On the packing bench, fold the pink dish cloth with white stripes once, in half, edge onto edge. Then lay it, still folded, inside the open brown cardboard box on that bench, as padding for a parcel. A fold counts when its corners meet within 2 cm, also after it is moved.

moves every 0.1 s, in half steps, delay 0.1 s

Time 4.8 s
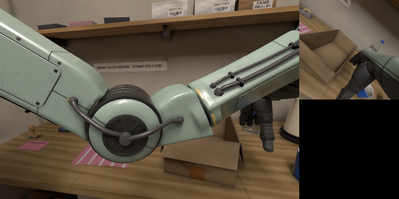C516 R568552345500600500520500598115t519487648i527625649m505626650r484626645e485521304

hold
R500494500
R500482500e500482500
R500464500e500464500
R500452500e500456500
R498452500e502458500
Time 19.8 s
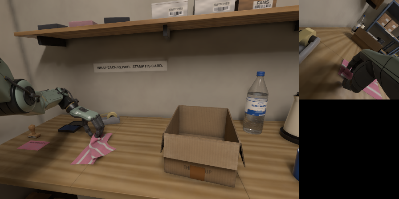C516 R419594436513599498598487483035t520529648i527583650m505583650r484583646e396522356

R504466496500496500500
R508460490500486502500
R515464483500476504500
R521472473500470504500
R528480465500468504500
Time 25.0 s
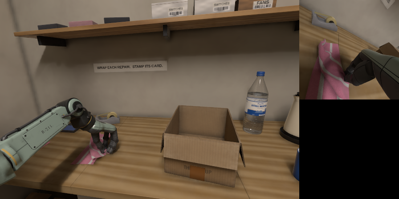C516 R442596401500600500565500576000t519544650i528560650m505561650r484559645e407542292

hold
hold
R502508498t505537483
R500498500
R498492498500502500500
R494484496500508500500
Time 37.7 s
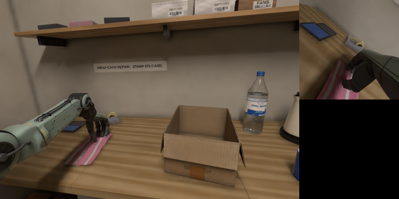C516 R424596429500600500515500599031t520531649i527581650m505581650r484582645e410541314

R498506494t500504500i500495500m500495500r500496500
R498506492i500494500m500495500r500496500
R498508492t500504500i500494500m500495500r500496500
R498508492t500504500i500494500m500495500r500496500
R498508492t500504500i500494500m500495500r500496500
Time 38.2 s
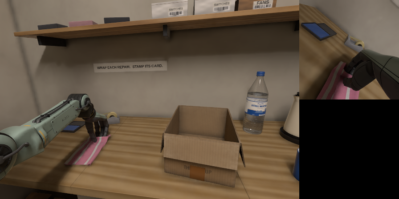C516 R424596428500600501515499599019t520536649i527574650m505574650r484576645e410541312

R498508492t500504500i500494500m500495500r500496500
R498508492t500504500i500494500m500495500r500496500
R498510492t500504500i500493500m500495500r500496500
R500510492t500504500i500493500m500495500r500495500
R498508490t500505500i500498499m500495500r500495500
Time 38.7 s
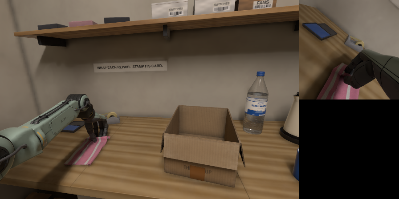C516 R424596427500600501515499599006t520541649i527566651m505566650r484570645e410541311

R498510490t500506500i500498499m500494500r500495500
R498508492t500506500i500500499m500494500r500495500
R500508494t500502499i500498499m500499499r500495500
Rt502515495i499488496m501496498r500494500
R500510496t503528489i499481493m501492496
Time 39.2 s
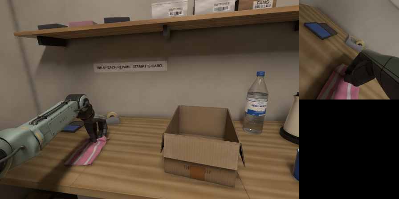C516 R423597426500600501515499599000t519544649i527562651m505561650r484562645e410541310

Rt505537484i498477490m501489495
hold
hold
R500508498
hold
hold
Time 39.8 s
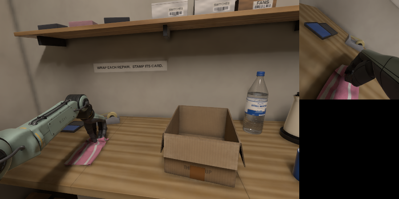C516 R423597425500600500515500599000t518546649i528561650m505560650r484559645e410541310

R500494498
R500484496
R500470496
R498454494
R499440488
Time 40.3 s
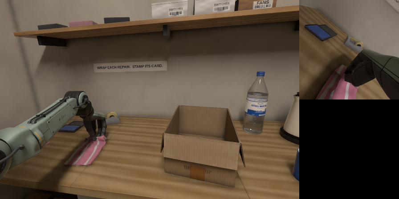C516 R423592424500600500515500599000t518546649i528561650m505560650r484559645e410541309

R499434484
R499444486
R497460488
R498480492
R500494498
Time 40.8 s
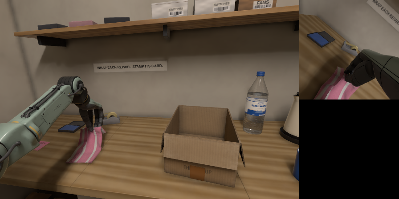C516 R423578421500600501515499599000t518546649i528561650m505560650r484559645e409542308

hold
hold
hold
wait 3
R502486498
R506468494
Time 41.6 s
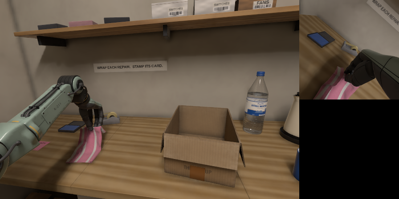C516 R423578421500600500515500599000t518546649i528561650m505560650r484559645e409542308

R510450490
R517436489502500500500
R527422487
R539412486502502498500
R549410484502504498500
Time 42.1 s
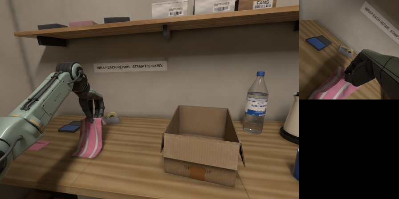C516 R427563418500600502515498599000t518546649i528561650m505560650r484559645e410541310

R557414485502504500500
R567418485502504500500
R573424485502504498500
R577428485502506498500
R581432486502506498500
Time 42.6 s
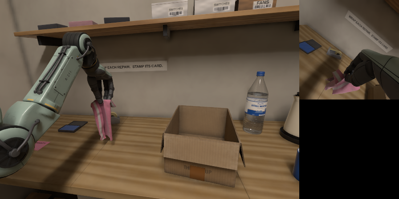C516 R443540414501600505519495598000t518546649i528561650m505560650r484559645e417539319

R581434488502504498500
R581434488504504498500
R581436486504506498500
R583438482504506498500
R585444476504506498500
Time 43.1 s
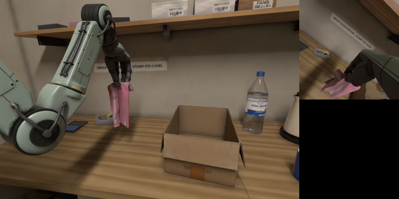C516 R465521410502600509524491597000t518546649i528561650m505560650r484559645e431533330

R588450468502506498500
R588460460502506498500
R588468456504504498500
R588478450502504498500
R587486442500506498500
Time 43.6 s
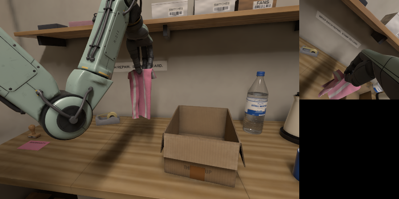C516 R489509401504599512528487595000t518546649i528561650m505560650r484559645e447527331

R585496438500506498500
R583500438500504500500
R583502438498504500500
R581500438498504500500
R573502443496504502500
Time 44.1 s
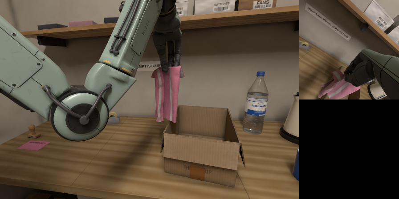C516 R513507385505599512532487594000t518546649i528561650m505560650r484559645e460523323

R564502451496504502500
R554500460496504500500
R543500468
R531500475498502500500
R521500483
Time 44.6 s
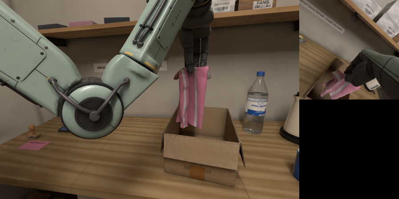C516 R530508372504599509535490593000t518546649i528561650m505560650r484559645e469519317

R512500491
hold
hold
hold
hold
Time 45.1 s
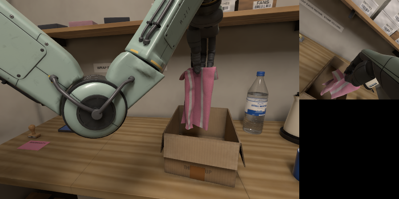C516 R533508369504600509535490593000t518546649i528561650m505560650r484559645e470518316

hold
hold
hold
hold
hold
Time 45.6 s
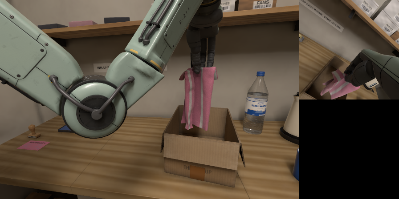C516 R533508369504600509535490593000t518546649i528561650m505560650r484559645e470518316

hold
hold
hold
R494514500498500500500
R486532501
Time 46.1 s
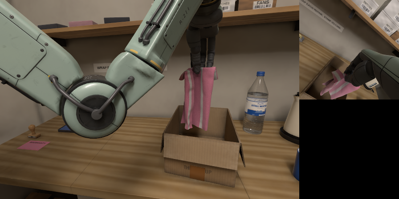C516 R533508369504600509535490593000t518546649i528561650m505560650r484559645e470518316

R478552503498500502500
R472564503498500502500
R470570499498500502500
R472572497498500500500
R478570495496500500500
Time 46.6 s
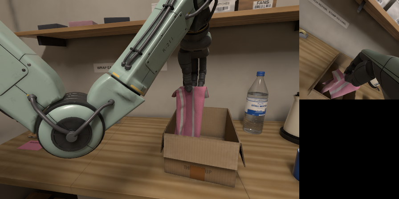C516 R526526369503600506535493593000t518546649i528561650m505560650r484559645e457527313

R482562495
R490552496498500502500
R496544494
R504536490
R511530486
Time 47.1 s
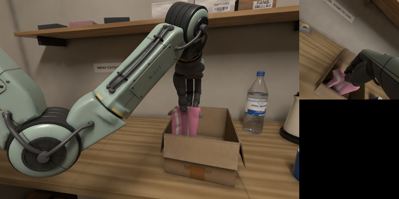C516 R523539368502600504535495593000t518546649i528561650m505560650r484559645e450532311

R515522485498500500500
R517518483
R515516483
R511516482
R507514484498500500500
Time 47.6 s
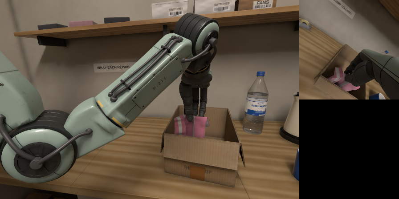C516 R527545364502600504535496593000t518546649i528561650m505560650r484559645e450532309

R503510488
hold
hold
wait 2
R502506498
R504512498500500502500
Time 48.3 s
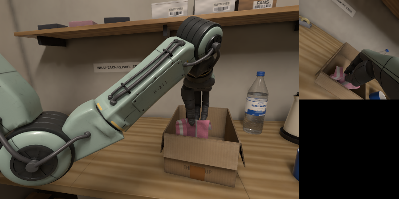C516 R528547362502600503535497594000t518546649i528561650m505560650r484559645e449533308

R508518506
R511520517500498500500
R513524529
R514524539498500500500
R516526543
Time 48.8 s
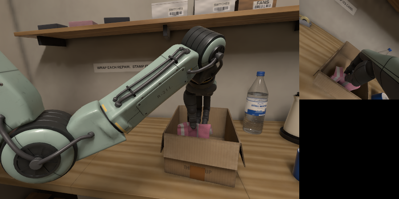C516 R530552365501600503534497594000t518546649i528561650m505560650r484559645e450532309

R516530547
R516534545498500502500
R516534545
R516534545498502500500
R516534543498502500500
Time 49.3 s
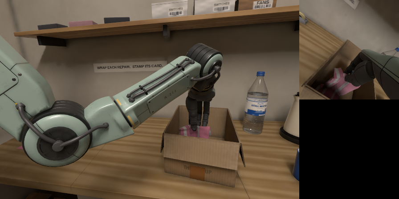C516 R535562378499600500534500594000t518546649i528561650m505560650r484559645e455528316

R512528535498500500500
R507520522
R504510510
hold
hold
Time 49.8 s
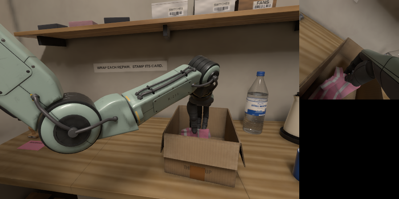C516 R538568385498600499535502594000t518546649i528561650m505560650r484559645e457526319

hold
hold
hold
hold
R500500502
R502508510498502500500
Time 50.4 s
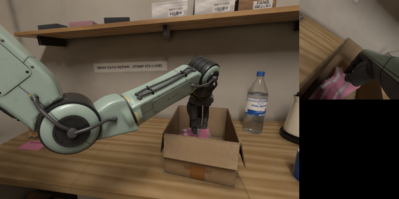C516 R537567385499600499535502594000t518546649i528561650m505560650r484559645e457527318

R505518520498504502500
R509530532
R512536543498502502500
R514540545496502502500
R514542545496502502500
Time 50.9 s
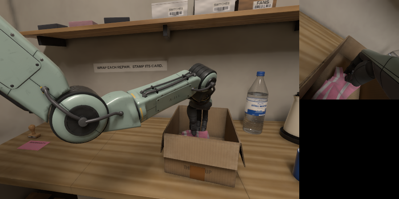C516 R539575393496600497537505593000t518546649i528561650m505560650r484559645e459524322

R512540541498504502500
R510536539498504502500
R509530530498502502500
R507526524
R505522514500500500500
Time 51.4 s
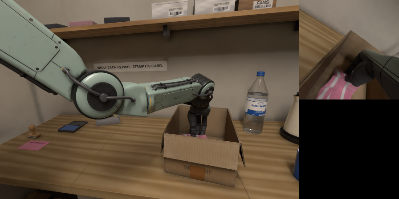C516 R542585402493600493539509592000t518546649i528561650m505560650r484559645e466515331

R502520506
R500516496500502500500
R495516488
R493516482
R493514482
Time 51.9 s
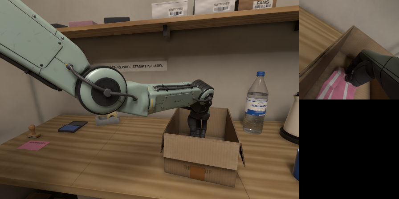C516 R542590402493600493539509592000t518546649i528561650m505560650r484559645e468514332

R495514484
R493516484
R496514490
R498510494
R498508496
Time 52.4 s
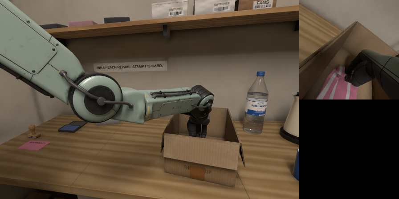C516 R541593399493600494539508592000t518546649i528561650m505560650r484558645e465517329

hold
hold
hold
R500502502t505531487i497482492m501494496r500503501
R500502504t503511495i499501500m500507499r499513501
R502502508t501487499i498518500m500519500r499528502
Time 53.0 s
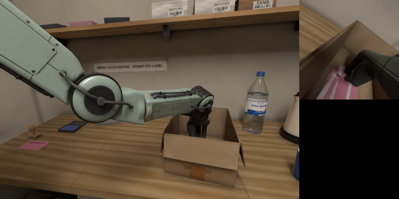C516 R541594398493600493539509592000t519546649i533559650m506561650r484560646e465517329

R503502512t501478500i495526500m499524501r501520500
R505500514t502474501i498525498m500521500r502509498
R505500514t500487501i496520498m500515500r501506498
R503500512t500497500i497511498m500506499
R503498512i499503500m500501500
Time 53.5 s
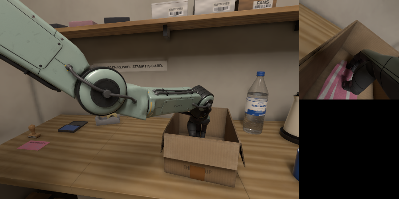C516 R542594402493600493539509592048t520524649i526592648m505590649r484586645e468513332

R505500514t500501500i501497501m500499501
R505502514i501495502m500498501
R505504512i501495501
R503504512
R503504512
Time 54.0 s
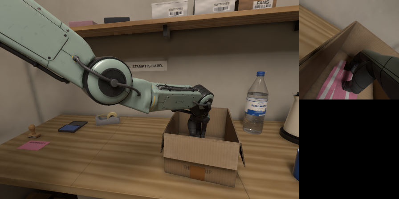C516 R544594405493600493539509592043t520525649i527586650m505586650r484588645e471509335

R503504514
R503504514
R503504512
R503504512i501503501m500502501
R503504514
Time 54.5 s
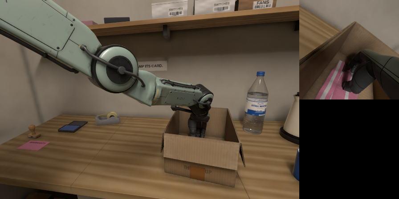C516 R545594408493600494539509592042t520525649i527585650m505586649r484588645e474504338

R503504512m500503501
Ri500504500
hold
Rm500503501
hold
R500500500500500500500i499502501
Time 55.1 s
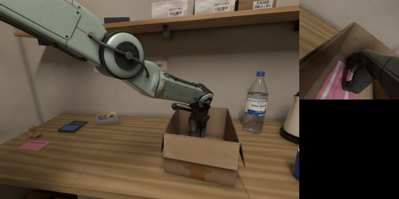C516 R546594410493600494539508592044t520525649i528587650m505587650r484588645e478497342

R500500502500500498500m500503501
R498498498502502494500
R494494496502504490500i500501500
R492490494505506486500i500499499m500499499
R494482496507506484500i500498499m500498499
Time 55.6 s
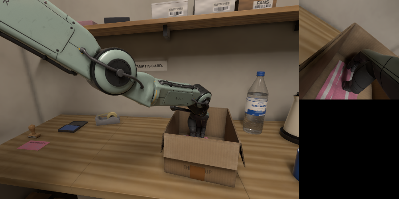C516 R545594410498600495541506591046t520525649i527589651m505590651r484588645e471507338

R494478496507508480500
R496474496509510476500
R494464496509510478500
R494436496505506484500
R496416496500500496500
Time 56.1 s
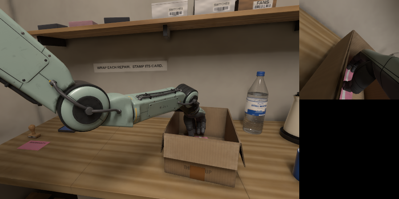C516 R545587409516599502548491587044t520525649i527587650m505588650r484588645e456523330

R502414498495494514500
R508416500491490526500
R510404504489490526500
R506400506491492520500
R504408506493494516500
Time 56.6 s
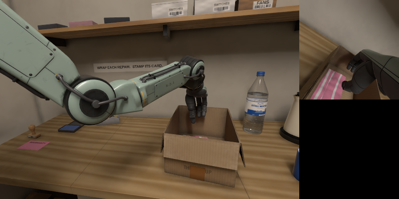C516 R545563409506600498544499590044t520525649i527587650m505588650r484588645e462517332

R502424504495494514500
R504444504495496512500
R504464504496496510500
R502482502498498506500
hold
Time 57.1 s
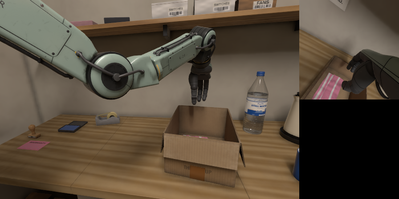C516 R545545410494600493539509592044t520525649i527587650m505588650r484588645e472506338

hold
hold
R500500500
hold
hold
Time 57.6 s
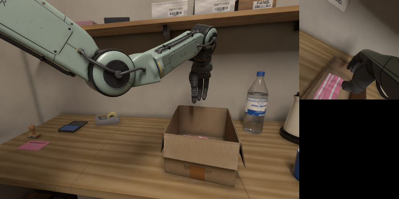C516 R545544410493600493539509592044t520525649i527587650m505588650r484588645e472506338

hold
hold
hold
hold
hold
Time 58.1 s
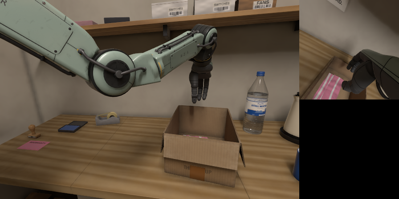C516 R545544410493600493539509592044t520525649i527587650m505588650r484588645e472506338

hold
hold
hold
hold
hold
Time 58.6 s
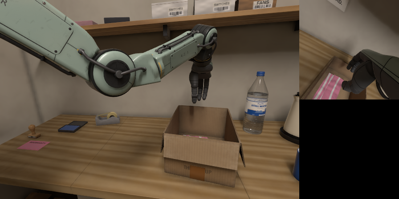C516 R545544410493600493539509592044t520525649i527587650m505588650r484588645e472506338

done
